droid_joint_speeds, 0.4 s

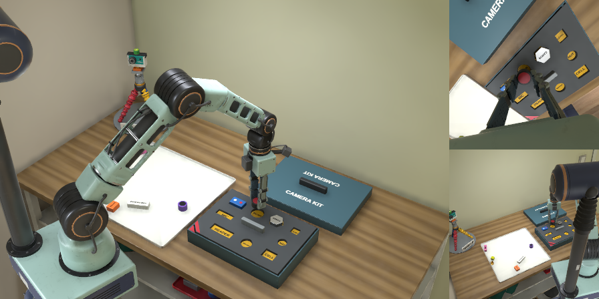R joints 12 44 13 90 -12 48 21, 578 -25 120, -1 0 -100, -26 -97 0, 36. Torso joints 396. Base. Camera -359 -1008 1307, 51 62 -59, 77 -64 -1

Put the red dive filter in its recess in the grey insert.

[0.00, 0.05, -0.01, 0.00, -0.01, -0.05, 0.00, 0.80, 0.000, 0.000, 0.000, 0.000]
